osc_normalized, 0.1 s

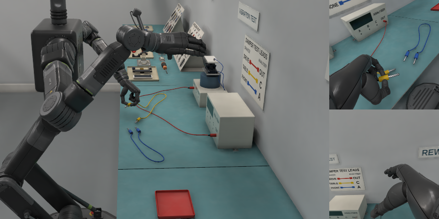R 452 -378 484, 49 63 -61, 87 -29 39, 96, tips 15 -12 123, 21 106 124, 4 106 125, -13 107 122, -28 104 102. L 274 188 65, -14 -35 -93, -92 38 0, 2, tips 18 -34 106, 19 -57 108, 7 -45 63, -10 -43 56, -22 -41 51. Base. Camera 245 -1728 823, 10 92 -37, 100 -10 2

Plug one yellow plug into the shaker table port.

[0.000, 0.000, 0.000, 0.000, 0.000, 0.000, -1.00, 0.000, 0.000, 0.000, 0.000, 0.000, 0.000, 0.000, 0.000, 0.000, 0.000, 0.000, 0.000, 0.000, 0.000, 0.000, 0.055, 0.052, 0.002, 0.000, 0.001, 0.099, 1.00, 0.000, 0.000, 0.000, 0.000, 0.000, 0.000, 0.000, 0.000, 0.000, 0.000, 0.000, 0.000, 0.000, 0.000, 0.000, 0.000, 0.000, 0.000]
